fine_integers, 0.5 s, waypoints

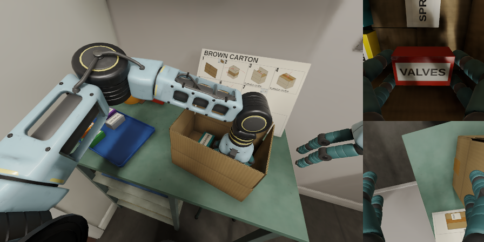R 354 -231 239, 0 0 -100, 23 97 0, 112, tips 18 -66 131, 19 66 131, -19 66 131, -19 -66 131. L 396 -43 81, 0 1 -100, -23 -97 -1, 69, tips 19 42 131, 19 -44 131, -19 -44 131, -19 42 131. Base. Head 18 46. Camera 131 23 513, 66 22 -72, 31 -95 0
35358,-23109,23861,-3593,-31205,24,11170,1811,-6633,13140,1857,6590,13141,-1857,6601,13126,-1857,-6604,13141,39555,-4280,8077,-31112,3676,56,6943,1873,4200,13080,1857,-4363,13113,-1857,-4355,13123,-1857,4217,13120,0,0,0,3172,7948

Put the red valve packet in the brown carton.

35344,-23090,23870,-3593,-31208,47,11170,1817,-6629,13143,1857,6584,13146,-1857,6594,13132,-1857,-6596,13148,39442,-4258,3905,-31150,3704,6,5447,1872,3051,12996,1857,-2483,13007,-1857,-2374,13003,-1857,2445,12995,6,13,1,3175,7948
